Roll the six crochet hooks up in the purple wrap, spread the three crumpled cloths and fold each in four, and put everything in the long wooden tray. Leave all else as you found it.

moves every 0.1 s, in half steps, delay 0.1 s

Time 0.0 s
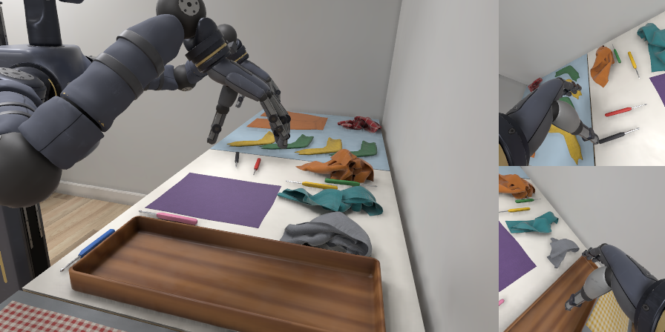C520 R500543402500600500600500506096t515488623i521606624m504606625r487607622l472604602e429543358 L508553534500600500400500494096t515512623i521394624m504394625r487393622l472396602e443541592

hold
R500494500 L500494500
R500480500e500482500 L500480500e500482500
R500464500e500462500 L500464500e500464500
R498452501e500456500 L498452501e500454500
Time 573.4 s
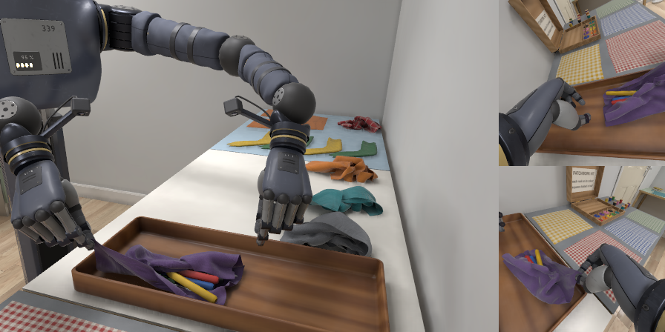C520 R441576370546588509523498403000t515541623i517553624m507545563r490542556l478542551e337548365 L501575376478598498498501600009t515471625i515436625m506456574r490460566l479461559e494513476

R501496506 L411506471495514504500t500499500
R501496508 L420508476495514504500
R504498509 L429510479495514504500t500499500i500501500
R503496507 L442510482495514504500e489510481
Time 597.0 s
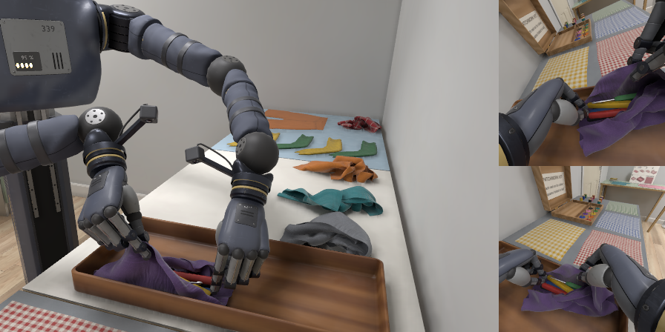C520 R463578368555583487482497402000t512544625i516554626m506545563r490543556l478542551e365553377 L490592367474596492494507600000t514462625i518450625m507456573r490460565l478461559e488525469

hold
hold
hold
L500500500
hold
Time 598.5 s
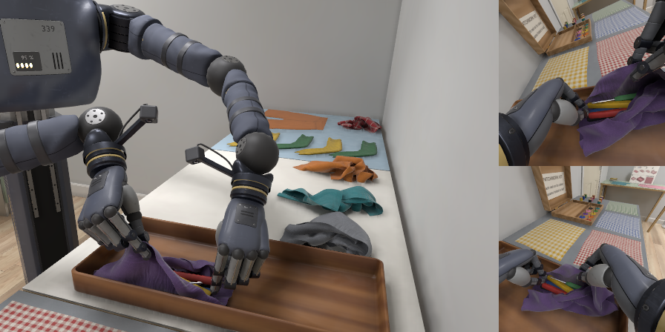C520 R463578368555583487482497402000t512544625i516554626m506545563r490543556l478542551e365553377 L490592367474596492494507600000t514462625i518450625m507456573r490460565l478461559e488525469

hold
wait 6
L506488499
L513476501
L512472503t500498499i500497500e510478502
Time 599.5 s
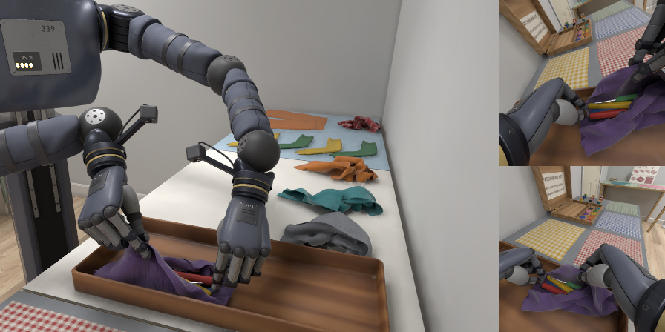C520 R463578368555583487482497402000t512544625i516554626m506545563r490543556l478542551e365553377 L492590366475596492494507600000t514462625i518450625m507456573r490460565l478461559e488524469

L508474509t500500499i499495501m500500501r500500501l500500501
L507476521501502497500t500507500i498485502
L505480531502502495500t500501500i499493501
L503482536503504492500t501508500i498485501
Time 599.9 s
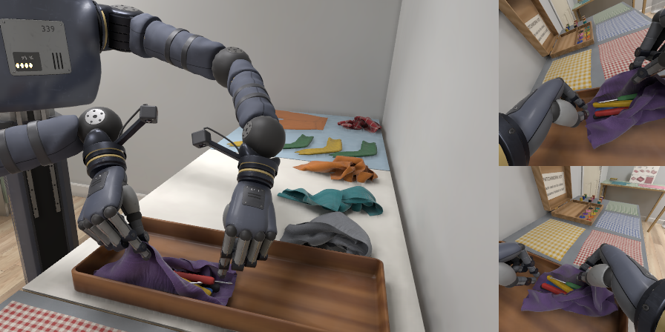C520 R463578368555583487482497402000t512544625i516554626m506545563r490543556l478542551e365553377 L493585371477597493495506600000t514465624i517444627m506456574r490460566l478461559e492519474

L500488535504504494500t500501500i499496499
L499498527t500507500i498491499
L496510517t500501500i500499499
L496518511t500504500i499496500
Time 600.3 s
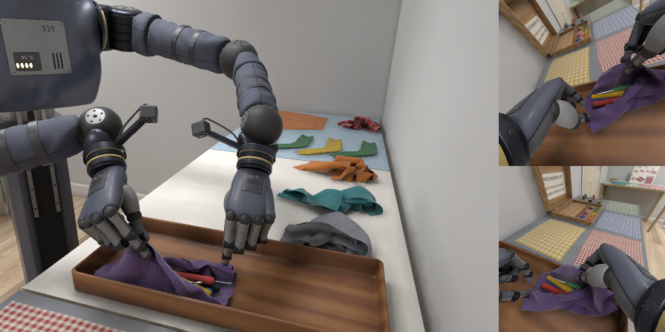C520 R463578368555583487482497402000t512544625i516554626m506545563r490543556l478542551e365553377 L493585377479598494497505600009t514470624i515437626m507456574r490460566l478461559e495516479

L496522506
L495522504
L496520502
L498520501
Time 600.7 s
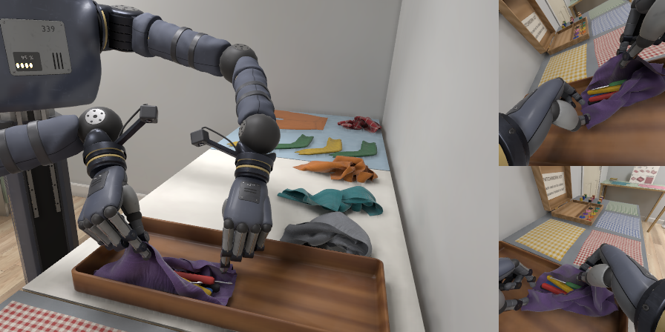C520 R463578368555583487482497402000t512544625i516554626m506545563r490543556l478542551e365553377 L493589378479598495497505600012t514472624i515435626m507456574r490460566l478461559e494519479

L498518501
L498510501t501500500
hold
L498500501
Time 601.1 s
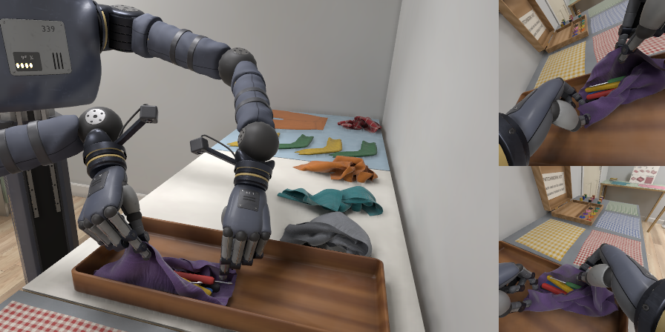C520 R463578368555583487482497402000t512544625i516554626m506545563r490543556l478542551e365553377 L492591378479598495497505600012t515472624i515435626m507456574r490460566l478461559e494521479

Li500500499
Lt500498500i500501499
L500502500
Lt500496500i500503500
L497502499t500496499i501504499
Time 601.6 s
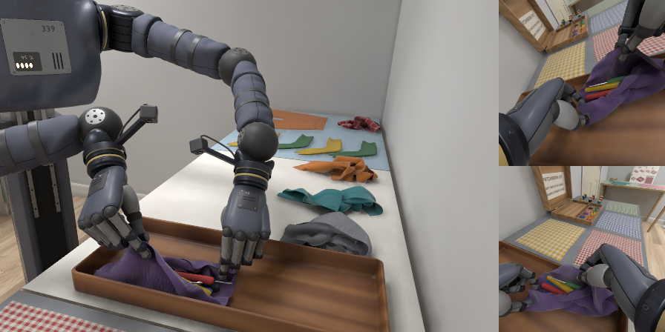C520 R463578368555583487482497402000t512544625i516554626m506545563r490543556l478542551e365553377 L492592378479598495497505600009t515470624i515436625m507456574r490460566l478461559e494521479

Lt500498500i500502500
Lt500495499i501504499
Lt500490497i501509497m500500497r500500497l501500497
Lt501485495i502515495
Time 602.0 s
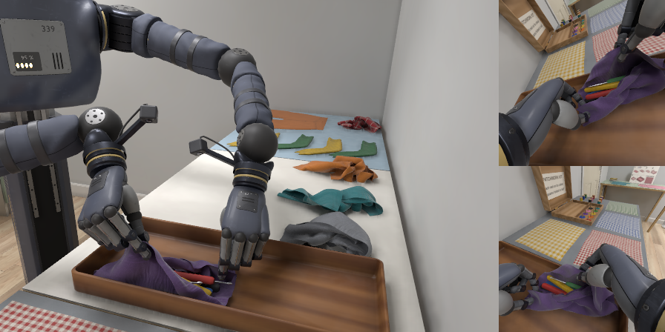C520 R463578368555583487482497402000t512544625i516554626m506545563r490543556l478542551e365553377 L492592378479598495497505600000t515464623i516442624m507456573r490460565l478461559e494521479

Lm500500497
Lt501491497m500500497r500500497l501499497
Lt501490497m500500497
Li501509497m500500497r500500497
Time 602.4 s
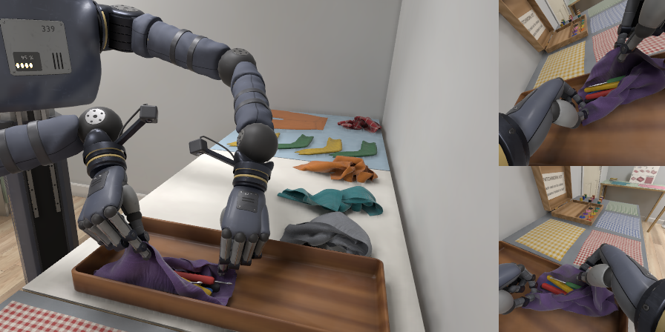C520 R463578368555583487482497402000t512544625i516554626m506545563r490543556l478542551e365553377 L492592378479598495497505600000t516460622i517446623m507456568r491460561l479460555e494521479

Lt501489496m500500497r500500497l500500498
Li502510496m500500497l500500498
Lt501488496i502511496m500500497r499499497l500500498
Lm500500497l500499498
Lm500500497
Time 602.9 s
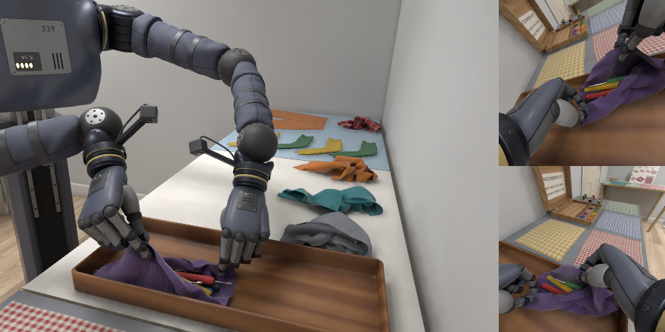C520 R463578368555583487482497402000t512544625i516554626m506545563r490543556l478542551e365553377 L492592378479598495497505600000t516460623i517446624m507456565r490460558l479460552e494521479

Lm500499498r500499499l500499499
Lt501487495i502512495r500498499
L500498500
L500490500
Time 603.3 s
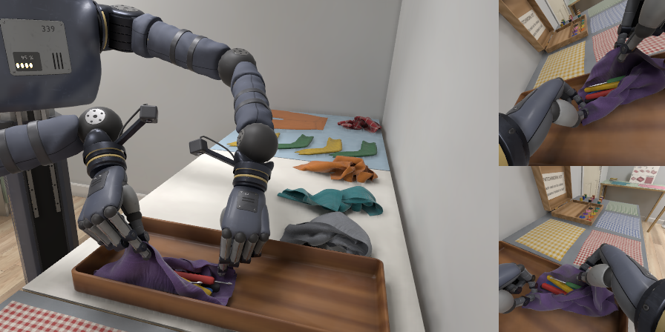C520 R463578368555583487482497402000t512544625i516554626m506545563r490543556l478542551e365553377 L492592378479598495497505600000t516460623i517446624m507455563r490458556l478459551e494521479

L501484497
L501482497
L501480497
L501480497e504482498
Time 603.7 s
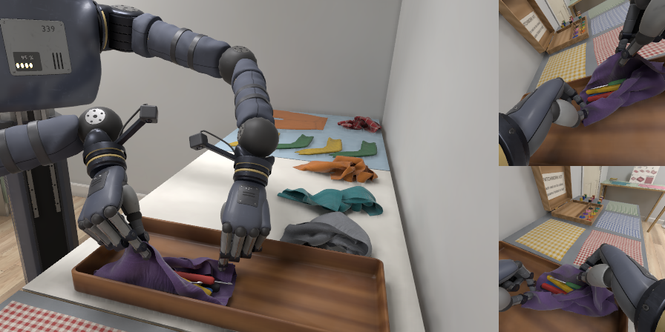C520 R463578368555583487482497402000t512544625i516554626m506545563r490543556l478542551e365553377 L492588377479598495497505600000t515460623i517446624m507455563r490458556l478459551e494519479

L501482497
hold
L500496500
hold
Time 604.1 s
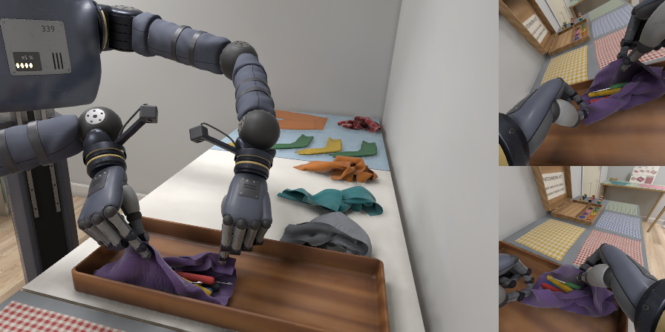C520 R463578368555583487482497402000t512544625i516554626m506545563r490543556l478542551e365553377 L492586377479598495497505600000t515460623i517446624m507455563r490458556l478459551e495517479

hold
L500490496
L500482491
L501480487
L501482487
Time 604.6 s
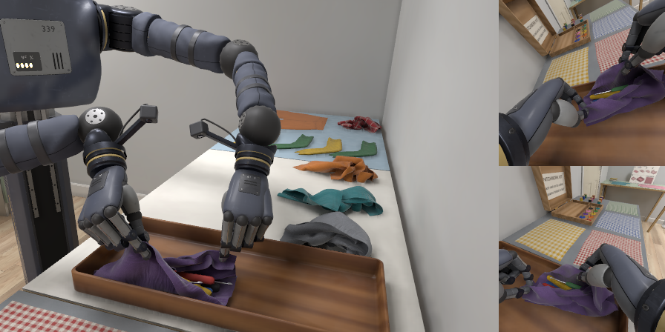C520 R463578368555583487482497402000t512544625i516554626m506545563r490543556l478542551e365553377 L493582375479598495497505600000t515460623i517446624m507455563r490458556l478459551e494516478

L503486486
L503490486
L500496485498502501500
L498500481495504502500
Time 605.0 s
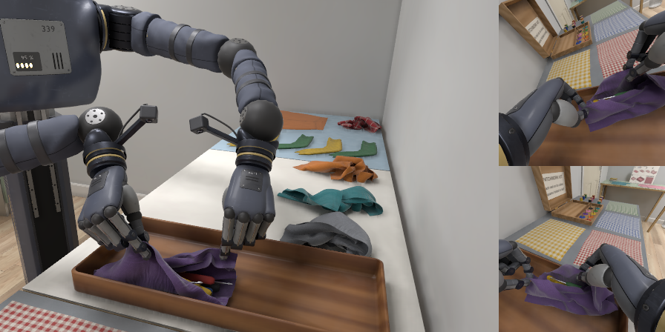C520 R463578368555583487482497402000t512544625i516554626m506545563r490543556l478542551e365553377 L493581371478597494498506600000t515460623i517446624m507455563r490458556l478459551e493516475

L499502478495504502500
L499500478495502502500
L496500480495502502500
L496500482496504502500
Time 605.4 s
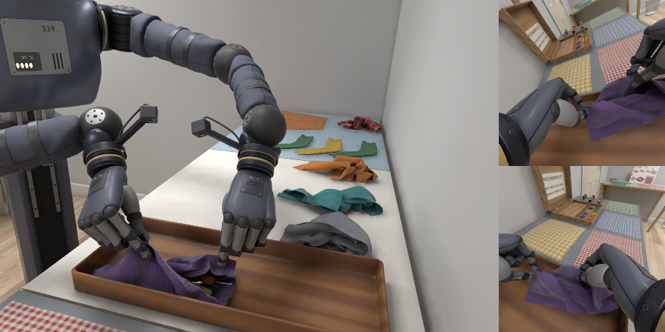C520 R463578368555583487482497402000t512544625i516554626m506545563r490543556l478542551e365553377 L492581367476597490500510600000t516460623i517446624m507455563r490458556l478459551e491519471

L496502482498502501500
L497506484
L495510485
L496516486
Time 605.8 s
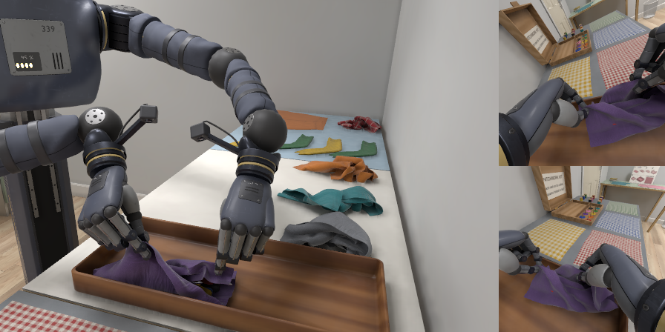C520 R463578368555583487482497402000t512544625i516554626m506545563r490543556l478542551e365553377 L492582363476597490501510599000t516460623i517446624m507455563r490458556l478459551e488521467

L496518486
L498518490
L498512495
hold
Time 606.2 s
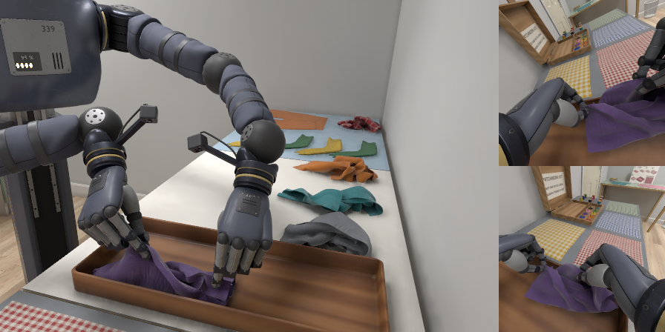C520 R463578368555583487482497402000t512544625i516554626m506545563r490543556l478542551e365553377 L491586361476597490501510599000t515460623i517446624m507455563r490458556l478459551e486523464

hold
L500506500496502502500
L500512500495504502500
L500516500495504502500
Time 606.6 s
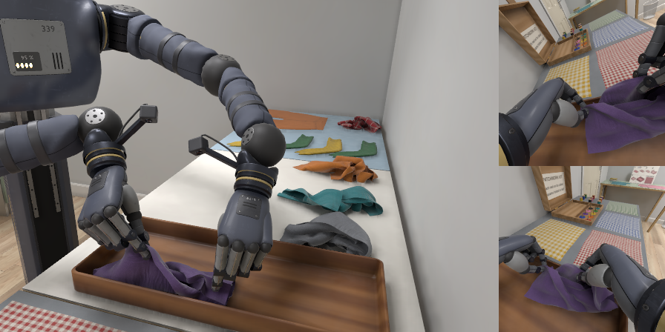C520 R463578368555583487482497402000t512544625i516554626m506545563r490543556l478542551e365553377 L491587361475596488502513599000t516460623i517446624m507455563r490458556l478459551e485525464

L499516498495504502500
L499516498493502505500
L500514500493502505500
L501508502496502502500
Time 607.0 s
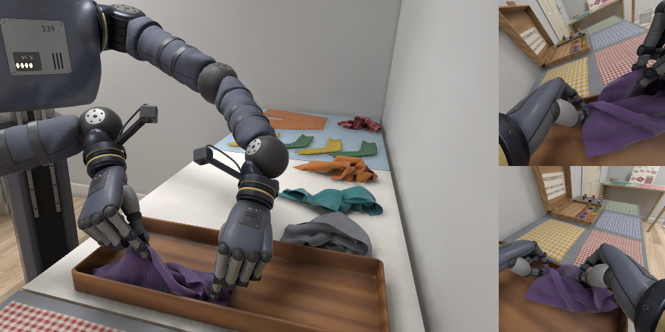C520 R463578368555583487482497402000t512544625i516554626m506545563r490543556l478542551e365553377 L491590361472595485504517598000t516460623i517446624m507455563r490458556l478459551e483529464

hold
L500500500
hold
hold
L501500502t501489496i502511496
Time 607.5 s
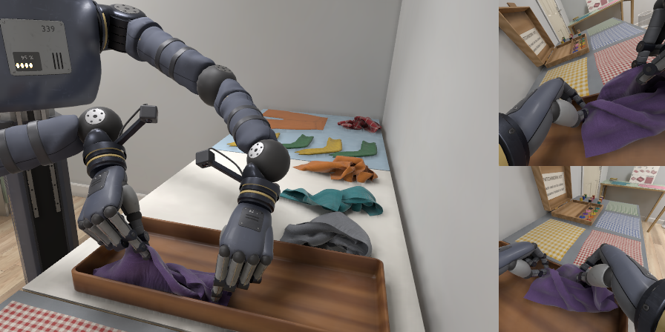C520 R463578368555583487482497402000t512544625i516554626m506545563r490543556l478542551e365553377 L491591361472595484504517598000t516460623i517446624m507455563r490458556l478459551e483530464

L500498504t501490497i502509497r500499500
L501498506t501494498i501505498m500500502r500500502l500500501
L502498505t500502500i500498500m500501504r500501504l500501503
L505492502t499507501i498493501m499501510r500501506l500501505
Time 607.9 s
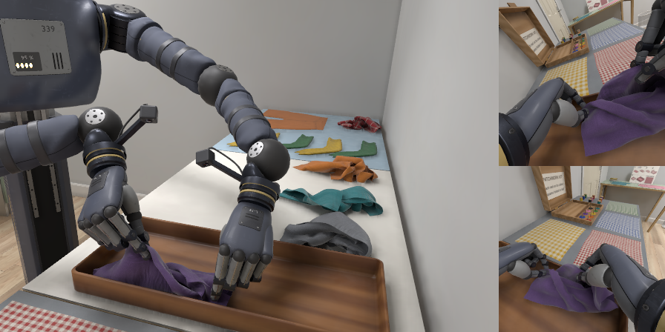C520 R463578368555583487482497402000t512544625i516554626m506545563r490543556l478542551e365553377 L491591362472595484504517598000t516461623i517446624m507455565r490458558l478459552e483530465

L511484500t499509501i498491501m499501505r500501504l500501504
L513478499i498493501
L508474499i499496501m500500502r500500502l500500502
L503468501504498498500r500500502e515470504
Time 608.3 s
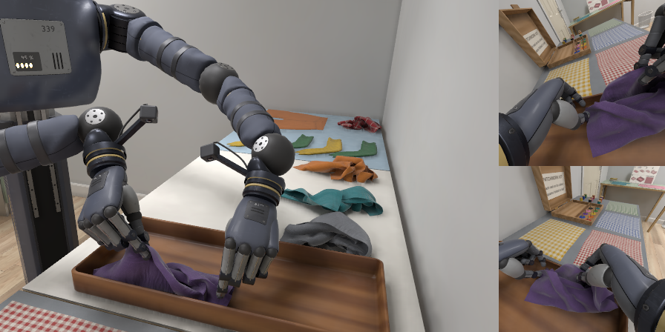C520 R463578368555583487482497402000t512544625i516554626m506545563r490543556l478542551e365553377 L494586362472595484504517598007t515469624i515438625m506456570r490459562l478460556e484528465

L500460504507496497500t501502500i500498500
L500454504509496496500m500500502r500500502l501500501
L500454504508496494500m500500502
L499470503507496495500
